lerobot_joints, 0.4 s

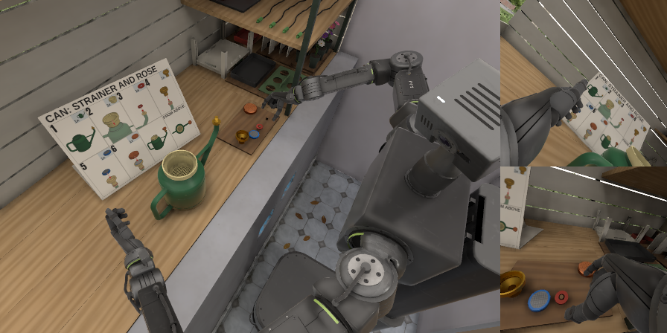R joints 100 79 -120 116 44 -38 98, 520 -324 85, 21 41 -89, 89 -46 0, 42, tips 13 3 104, 13 79 105, 5 37 63, -9 34 55, -18 33 50. L joints 68 68 -96 90 69 27 101, 604 281 154, 39 -92 0, -92 -39 0, 0, tips 54 -81 66, 20 -68 88, 4 -71 93, -11 -66 89, -26 -58 76. Torso joints 786. Base. Camera 220 442 834, 24 -54 -81, -85 -51 9
{"right_j1.pos": 100.3, "right_j2.pos": 78.7, "right_j3.pos": -120.2, "right_j4.pos": 115.8, "right_j5.pos": 44.0, "right_j6.pos": -38.2, "right_j7.pos": 98.2, "right_grip.pos": 52, "right_thumb_x.pos": 13.0, "right_thumb_y.pos": 3.2, "right_thumb_z.pos": 104.5, "right_index_x.pos": 12.8, "right_index_y.pos": 78.8, "right_index_z.pos": 105.1, "right_middle_x.pos": 5.4, "right_middle_y.pos": 37.0, "right_middle_z.pos": 63.0, "right_ring_x.pos": -8.8, "right_ring_y.pos": 33.7, "right_ring_z.pos": 55.2, "right_little_x.pos": -18.4, "right_little_y.pos": 32.6, "right_little_z.pos": 50.5, "left_j1.pos": 67.6, "left_j2.pos": 68.4, "left_j3.pos": -96.1, "left_j4.pos": 90.2, "left_j5.pos": 69.0, "left_j6.pos": 27.3, "left_j7.pos": 100.7, "left_grip.pos": 0, "left_thumb_x.pos": 54.2, "left_thumb_y.pos": -80.7, "left_thumb_z.pos": 66.4, "left_index_x.pos": 19.7, "left_index_y.pos": -68.0, "left_index_z.pos": 88.4, "left_middle_x.pos": 4.1, "left_middle_y.pos": -70.6, "left_middle_z.pos": 93.3, "left_ring_x.pos": -11.1, "left_ring_y.pos": -66.0, "left_ring_z.pos": 88.9, "left_little_x.pos": -26.2, "left_little_y.pos": -58.0, "left_little_z.pos": 76.3, "t1.pos": 786.2, "forward.pos": 0.0, "left.pos": 0.0, "turn_left.pos": 0.0}

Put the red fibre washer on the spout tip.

{"right_j1.pos": 96.9, "right_j2.pos": 75.3, "right_j3.pos": -119.9, "right_j4.pos": 114.2, "right_j5.pos": 39.1, "right_j6.pos": -37.4, "right_j7.pos": 103.9, "right_grip.pos": 33, "right_thumb_x.pos": 13.0, "right_thumb_y.pos": 12.9, "right_thumb_z.pos": 104.6, "right_index_x.pos": 12.8, "right_index_y.pos": 66.5, "right_index_z.pos": 105.2, "right_middle_x.pos": 5.5, "right_middle_y.pos": 37.0, "right_middle_z.pos": 62.8, "right_ring_x.pos": -8.8, "right_ring_y.pos": 33.7, "right_ring_z.pos": 55.0, "right_little_x.pos": -18.1, "right_little_y.pos": 32.5, "right_little_z.pos": 50.3, "left_j1.pos": 67.6, "left_j2.pos": 68.4, "left_j3.pos": -96.1, "left_j4.pos": 90.2, "left_j5.pos": 69.0, "left_j6.pos": 27.3, "left_j7.pos": 100.7, "left_grip.pos": 0, "left_thumb_x.pos": 54.3, "left_thumb_y.pos": -80.6, "left_thumb_z.pos": 66.4, "left_index_x.pos": 19.7, "left_index_y.pos": -67.9, "left_index_z.pos": 88.3, "left_middle_x.pos": 4.1, "left_middle_y.pos": -71.0, "left_middle_z.pos": 92.9, "left_ring_x.pos": -11.0, "left_ring_y.pos": -66.5, "left_ring_z.pos": 89.3, "left_little_x.pos": -26.2, "left_little_y.pos": -58.1, "left_little_z.pos": 76.3, "t1.pos": 786.2, "forward.pos": 0.0, "left.pos": -0.1, "turn_left.pos": 0.0}
